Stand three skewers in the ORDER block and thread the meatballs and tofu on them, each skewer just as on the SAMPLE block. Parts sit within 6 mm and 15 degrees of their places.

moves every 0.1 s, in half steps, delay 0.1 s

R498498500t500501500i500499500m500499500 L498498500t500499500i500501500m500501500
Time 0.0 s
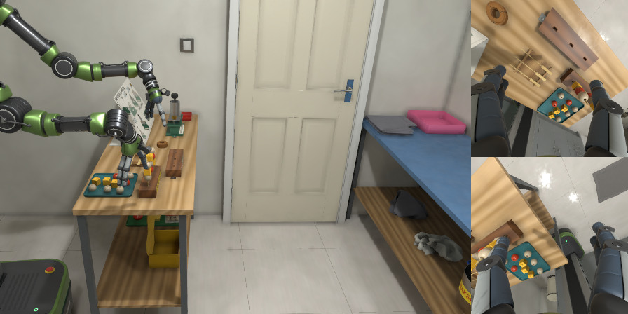C525 R413679592501600500461501408126t500425646i512574647m488574647e319619576 L414668711505600499562497422126t500575645i512426647m488426647e317606702

R503490496498506500500t500509500i500491500m500491500 L500488498500502498500t500491500i500509500m500509500
R511478492498514502500t500512500i500488500m500488500 L507472495501506494500t500488500i500512500m500512500
R523456483495526503500t500511500i500489500m500489500 L514446488502514486500t500489500i500511500m500511500
R537434473493540505500t500510499i500490499m500490499 L521418481505522481500t500489500i500511500m500511500
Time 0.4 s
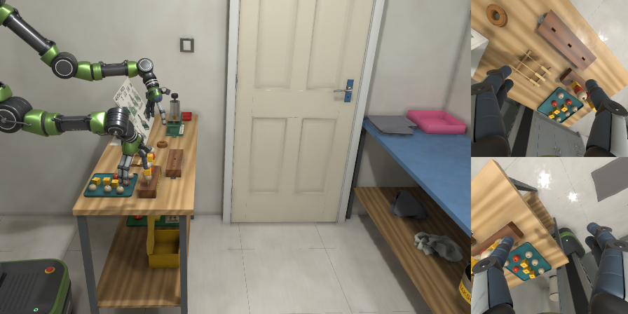C525 R414677592500600500457500410112t500435646i512564647m488564647e319619576 L414666711506600499560496420113t500566646i512436647m488436647e317606702

R547416469491554505500t500511500i500489500m500489500 L522394473506528475500t500489500i500511500m500511500
R554404468493562505500t500511500i500489500m500489500 L521378469508532473500t500489500i500511500m500511500
R556396468496566501500t500512500i500488500m500488500 L515372466509534471500t500489500i500511500m500511500
R555392472498568498500t500511500i500489500m500489500 L510368465511536469500t500489500i500511500m500511500
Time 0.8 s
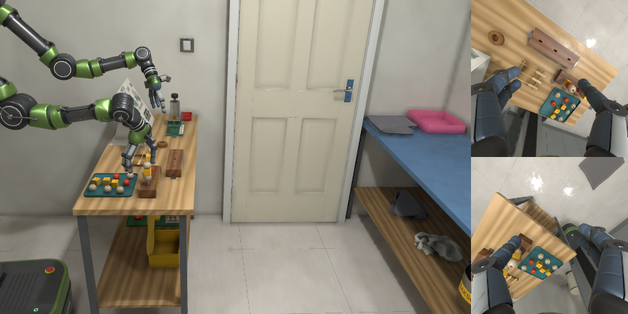C525 R423662586496600496429494429084t500449646i512550647m488550647e326615576 L419647706522597501544491411085t500552646i512450647m488450647e316607700

R552394476501566496500t500511500i500489500m500489500 L500370464511536469500t500489500i500511500m500511500
R549398481503560492500t500511500i500488500m500488500 L492370462513536470500t500489500i500511500m500511500
R541414484505550493500t500512500i500488500m500488500 L484374461513536470500t500489500i500512500m500512500
R530434489505538493500t500512500i500488500m500488500 L478376460513536470500t500488500i500512500m500512500
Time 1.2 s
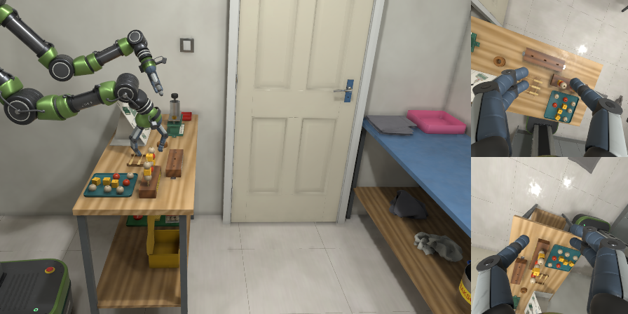C525 R432646582498600498409498458057t500462646i512536647m488536647e332610576 L419625700540592502523492403059t500538646i512463647m488463647e315608698

R519458493503524494500t500512500i500488500m500488500 L474384461515534472500t500491498i500507499m500507499
R509478497t500513500i500488500m500488500 L469396465514530474500t500497500i500503500m500503500
Rt500506499i500496499m500496499 L470414471511524480500t500491498i500507499m500507499
R498494500500502500500t500516495i500487497m500487497 L475436478509518483500t500483495i500514497m500514497
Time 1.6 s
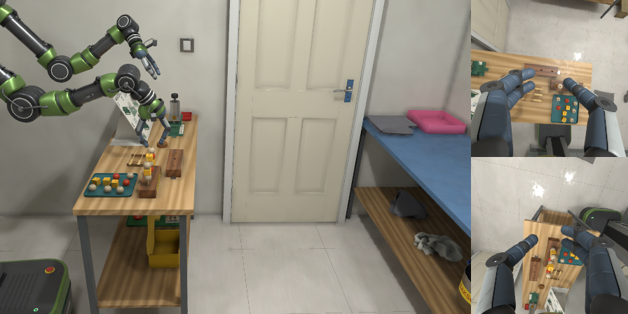C525 R434640581500600500405500468030t500476646i512524647m488524647e334609576 L415607694554584500505497400042t500530645i512470647m488470647e314609697

Rt500504499i500497499m500497499 L482460485506512489500t500495499i500504499m500504499
R498498502t500513495i500489497m500489497 Lt500506502i500496501m500496501
Rt500496502i500502501m500502501 L494492497t500511503
Rt500504499i500496499m500496499 Li500495501m500495501
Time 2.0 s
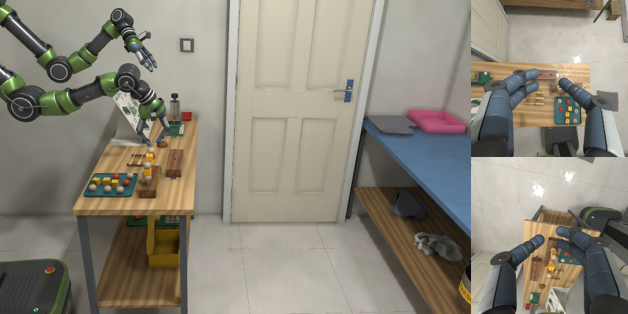C525 R434640581500600500405500468013t500486642i512516645m488516645e334609576 L414603692558582500499500400037t500527645i512473646m488473646e314609697

Rt500493503i500504502m500504502
hold
hold
hold
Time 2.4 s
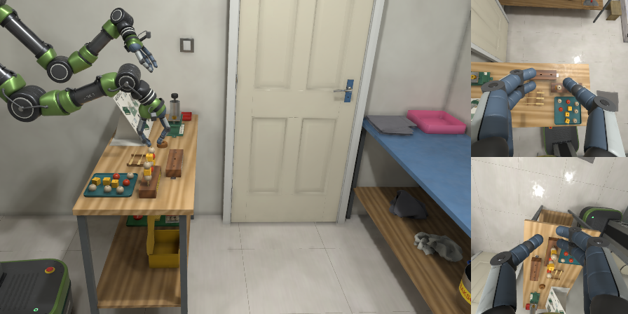C525 R435640581500600500405500468022t500480645i512519646m488519646e334609576 L414602692558582499499500400042t500530645i512471647m488471647e314609697

R494496499 L496498501
hold
L496496501
hold
hold
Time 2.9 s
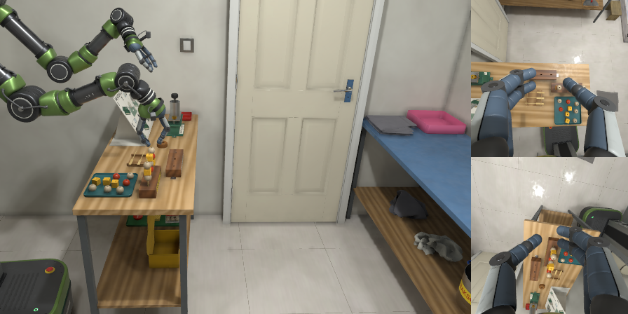C525 R434640581500600500405500468023t500479645i512520646m488520646e334609576 L413602692558582499499500400042t500530645i512471647m488471647e314609697

hold
hold
L496500499 B500495499
B500487496
B499479494
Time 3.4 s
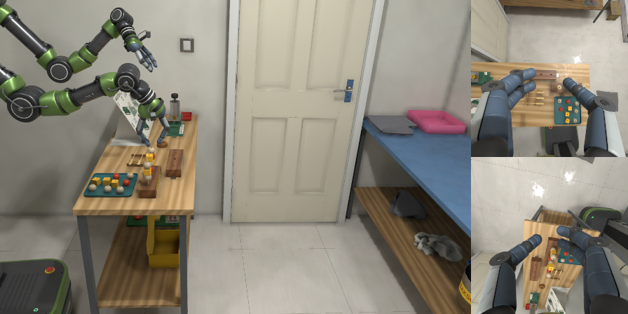C525 R434640581500600500405500468023t500479645i512520646m488520646e334609575 L413602692558582499499500400042t500530645i512471647m488471647e314609696

B499471491
B499463489
B499456487
B498451486
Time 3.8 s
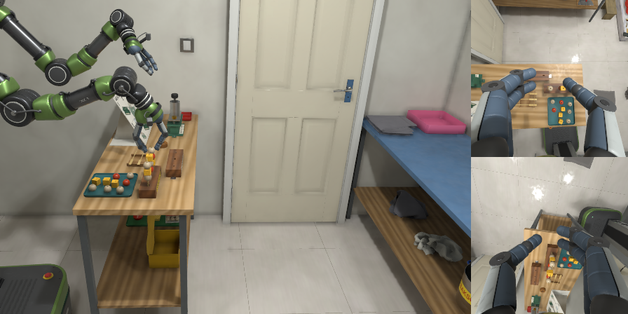C525 R435640561500600500404500471023t500479645i512520646m488520646e334609555 L417602673558582497496500400042t500530645i512471647m488471647e319609677

B498446484
B498442483
B498438482
B497436481
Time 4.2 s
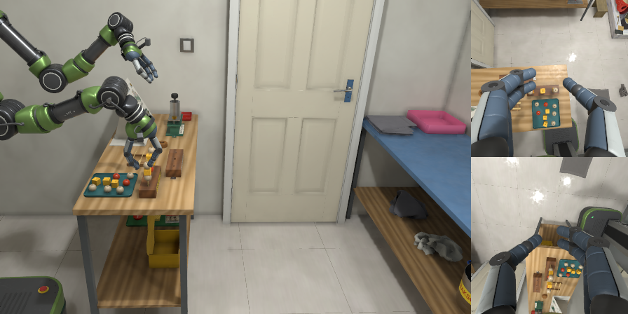C525 R434640533500600500403500475023t500479645i512520646m488520646e334609534 L421602645557582495492500400042t500530645i512471647m488471647e323609656

B497435481
B497435481
B498436481
B498439481
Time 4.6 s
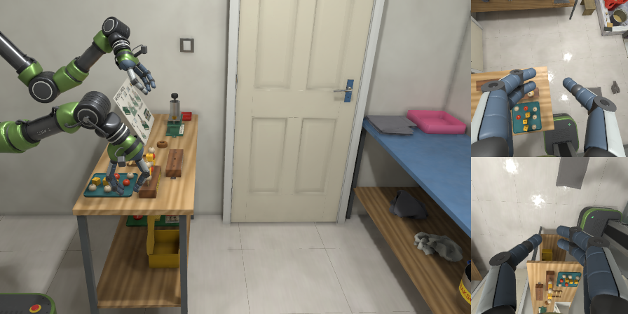C525 R431640489500600500402500481023t500479645i512520646m488520646e331609493 L426602601557582492486500401042t500530645i512471647m488471647e328609616

B498442483
B498446484
B498451486
B498458487
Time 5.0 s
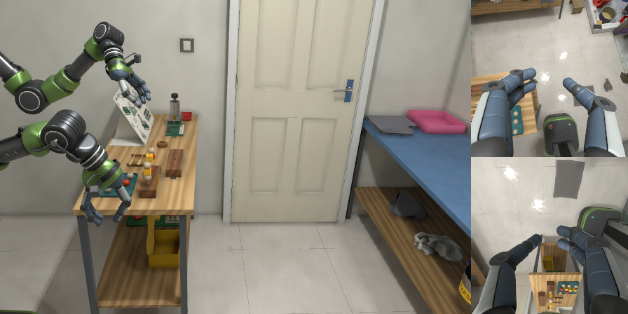C525 R427640455500600500401500486023t500479645i512520646m488520646e327609466 L427602567556582489481500402042t500530645i512471647m488471647e330609588

B499465489
L497498508 B500472491
B500480494
B499488497
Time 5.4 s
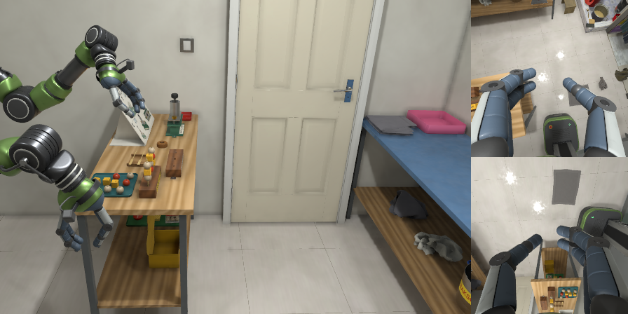C525 R424640436500600500401500489023t500479645i512520646m488520646e325609453 L427602549556582487478500402042t500530645i512471647m488471647e331609576

hold
B502500500
B505501500
B509500501
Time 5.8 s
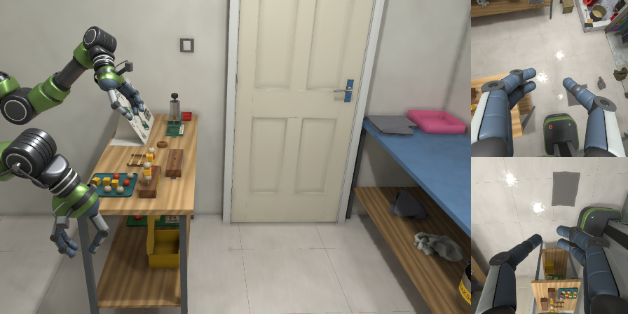C525 R423640433500600500401500490023t500479645i512520646m488520646e325609450 L427602546556582487477500403042t500530645i512471647m488471647e332609572

B512499501
B515499501
B517500501
B520500501
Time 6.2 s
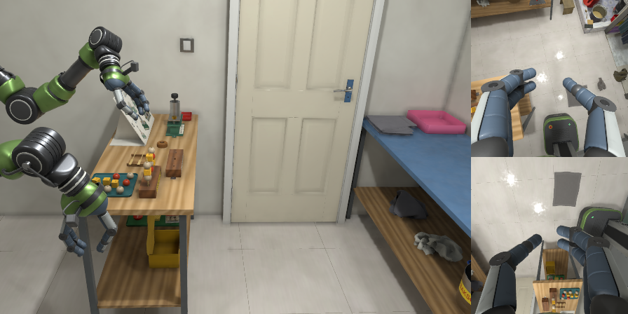C525 R429640433500600500401500490023t500479645i512520646m488520646e331609449 L433602546556582487477500403042t500530645i512471647m488471647e338609572

B523500501
B526500502
B529500502
B531499502
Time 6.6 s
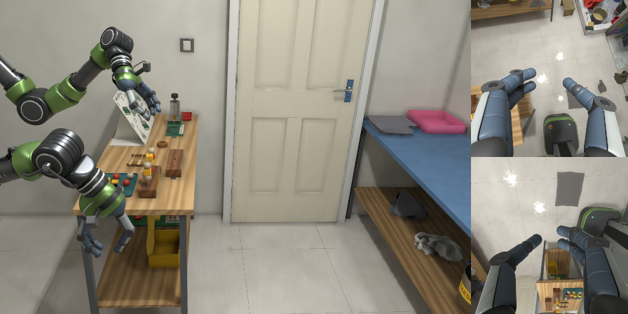C525 R438640433500600500401500489023t500479645i512520646m488520646e339609449 L441602546556582487478500402042t500530645i512471647m488471647e346609572

B534499502
B536500503
B539500503
B541500502
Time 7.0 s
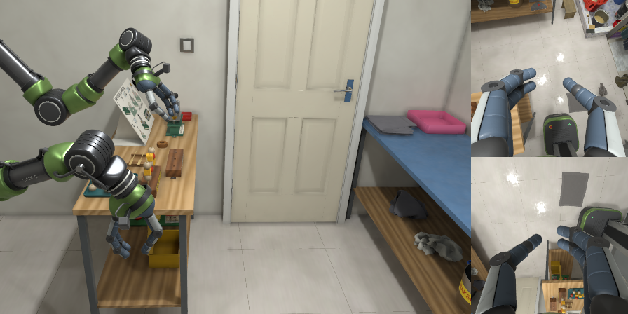C525 R456640433500600500401500488023t500479645i512520646m488520646e359609449 L458602546556582488479500402042t500530645i512471647m488471647e364609571

B543500502
B545500503
B546499503
B548499503
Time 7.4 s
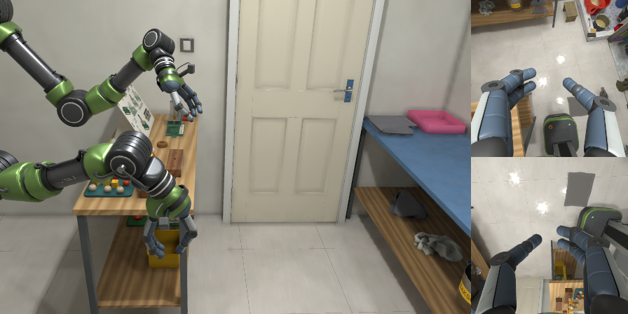C525 R475640434500600500401500488023t500479645i512520646m488520646e379609448 L477602547556582488479500402042t500530645i512471647m488471647e383609571

B550500503
B551500503
B552500503
B553499504
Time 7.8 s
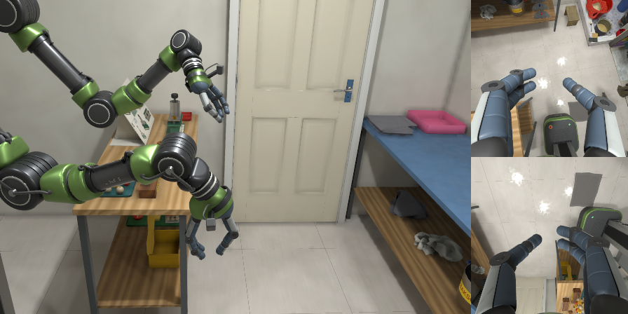C525 R497640435500600500401500487023t500479645i512520646m488520646e401609448 L498602548556582489480500402042t500530645i512471647m488471647e404609571

B554499504
B555500503
B555500503
B556500503
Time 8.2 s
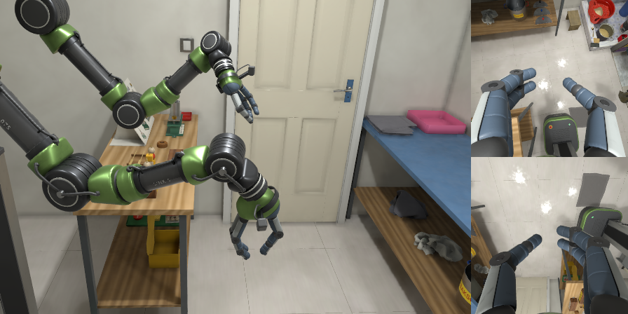C525 R522640436500600500401500486023t500479645i512520646m488520646e426609448 L521602549557582489481500402042t500530645i512471647m488471647e427609571

B556499504
B556499504
B555500504
B555500503
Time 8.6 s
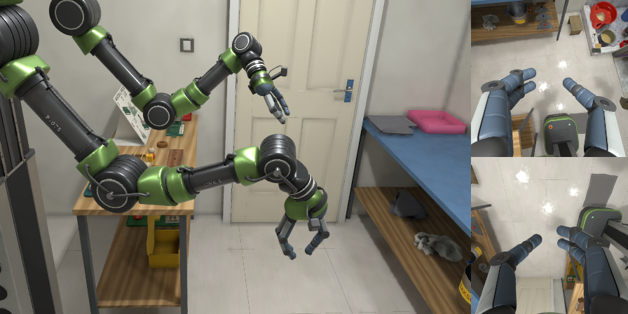C525 R547640437500600500401500485023t500479645i512520646m488520646e451609449 L545602550557582490482500402042t500530645i512471647m488471647e451609571

B554499503
B553499503
B552500503
B552500503
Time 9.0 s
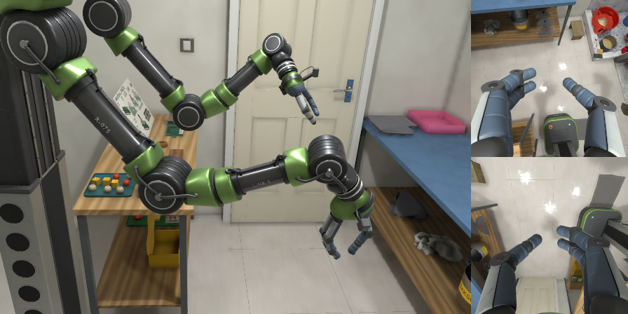C525 R571640439500600500401500484023t500479645i512520646m488520646e474609449 L568602552557582490483500401042t500530645i512471647m488471647e474609572

B551500503
B549500503
B547500503
B545499503
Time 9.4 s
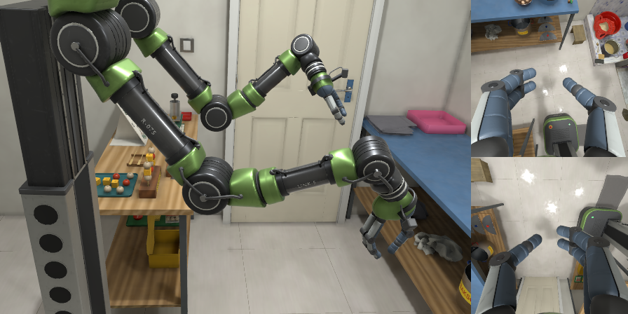C525 R594640441500600500401500483023t500479645i512520646m488520646e496609450 L590602553557582491484500401042t500530645i512471647m488471647e495609573

B544499503
B542500503
B539500503
B537500502
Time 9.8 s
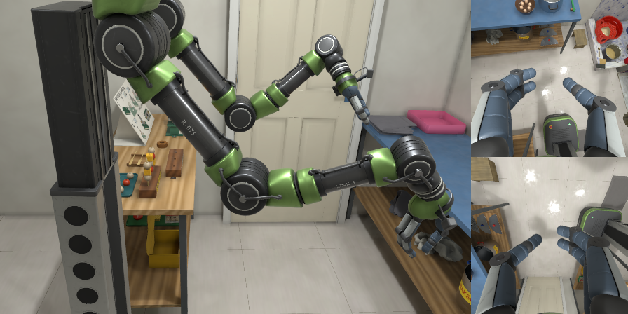C525 R613640442500600500402500482023t500479645i512520646m488520646e515609451 L608602555557582491485500401042t500530645i512471647m488471647e512609574

B535500502
B533500502
B530499502
B527499502
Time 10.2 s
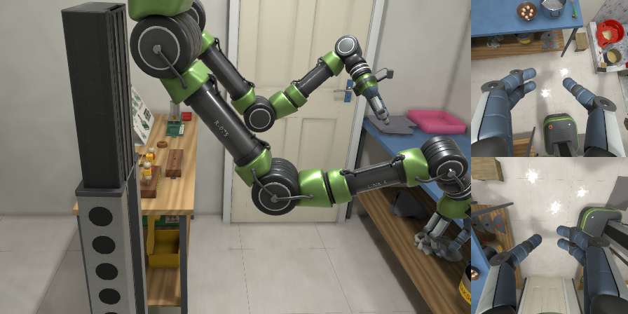C525 R629640444500600500402500481023t500479645i512520646m488520646e530609452 L623602557557582492486500401042t500530645i512471647m488471647e526609574

B524500501
B521500501
B518500501
B515500501
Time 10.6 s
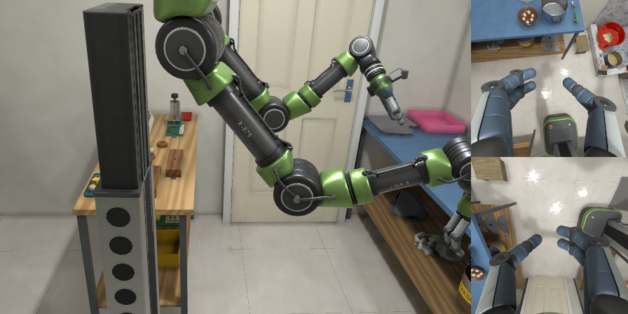C525 R639640444500600500402500481023t500479645i512520646m488520646e540609452 L633602557557582492486500401042t500530645i512471647m488471647e535609575

B513500501
B510500501
B506500501
B503500500
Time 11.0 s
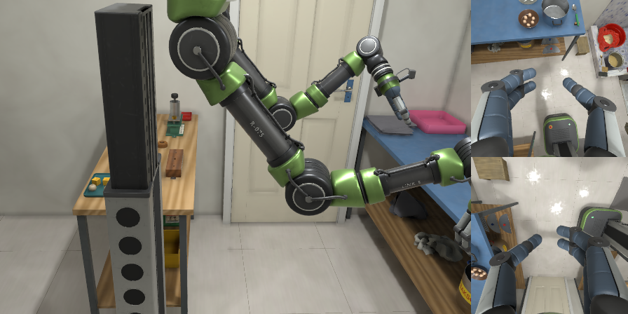C525 R644640445500600500402500481023t500479645i512520646m488520646e544609453 L638602558557582492486500401042t500530645i512471647m488471647e540609575

B501499501
B501498504
B503496508
B505495513
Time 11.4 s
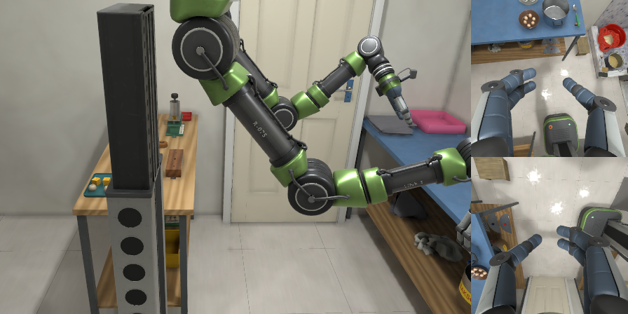C525 R645640446500600500402500480023t500479645i512520646m488520646e545609453 L638602559557582492487500401042t500530645i512471647m488471647e540609575

B506493517
B507491522
B509489526
B510488530
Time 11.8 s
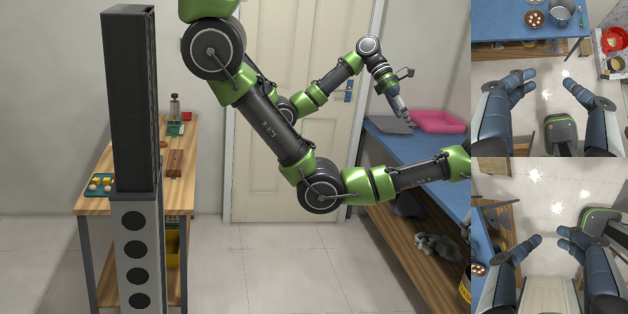C525 R651640452500600500403500475023t500479645i512520646m488520646e551609454 L638602565557582495492500400042t500530645i512471647m488471647e539609576

B512486533
B513485537
B515483542
B516482546
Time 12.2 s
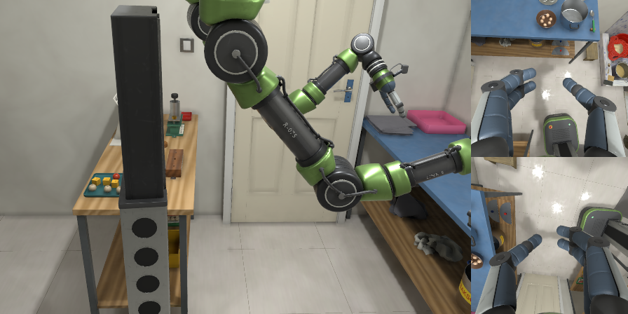C525 R661640465500600500406500466023t500479645i512520646m488520646e561609457 L637602576558582501502500400042t500530645i512471647m488471647e538609578

B517480549
B518479552
B520478556
B521477559
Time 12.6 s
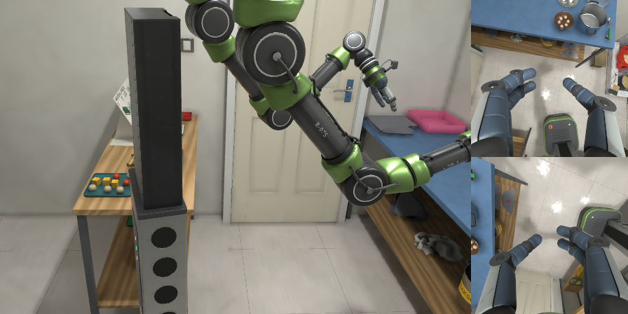C525 R676640490500600500413500450023t500479645i512520646m488520646e581609467 L634602595557582511519500402042t500530645i512471647m488471647e535609581

B522475562
B523474565
B525473569
B526472571
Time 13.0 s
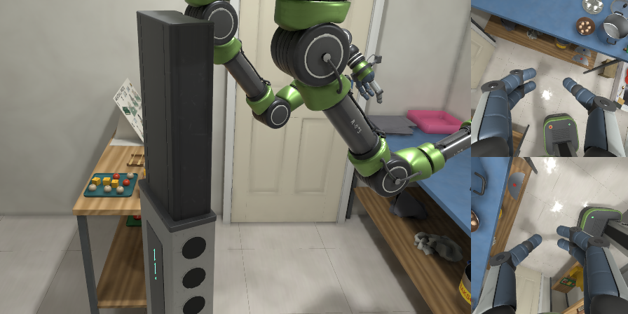C525 R687640521500600500424500435023t500479645i512520646m488520646e599609481 L626602616554582521537500407042t500530645i512471647m488471647e532609583

B526471573
B527471575
B528470578
B529469580
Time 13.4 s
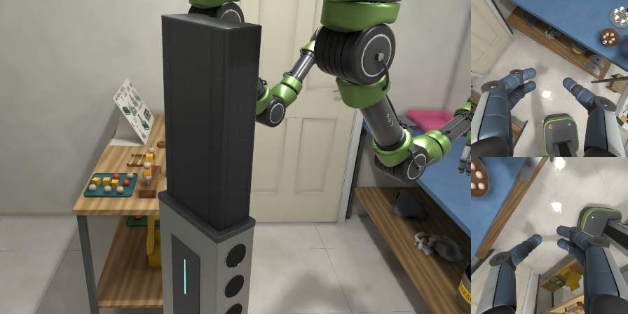C525 R693640559500600500441500420023t500479645i512520646m488520646e616609500 L612602638547582533557500418042t500530645i512471647m488471647e527609585

B529468581
B530467583
B531467584
B531467585
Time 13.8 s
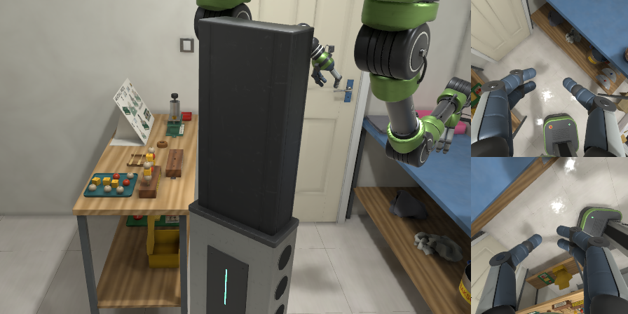C525 R689640602500600500462500407023t500479645i512520646m488520646e629609526 L591602658538582543575500434042t500530645i512471647m488471647e522609586

B531467586
B532466587
B532466588
B532466588
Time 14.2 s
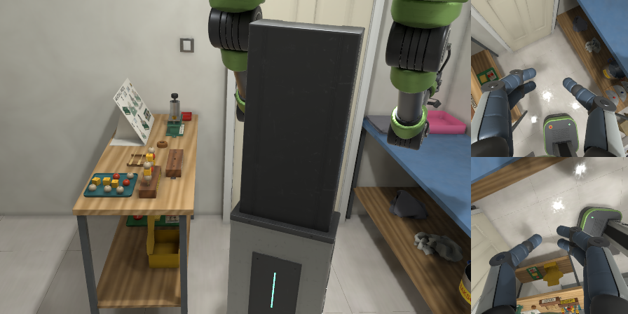C525 R674640644500600500487500401023t500479645i512520646m488520646e635609555 L565602673526582552590500456042t500530645i512471647m488471647e517609586

B532466588
B532466588
B532466587
B531466587
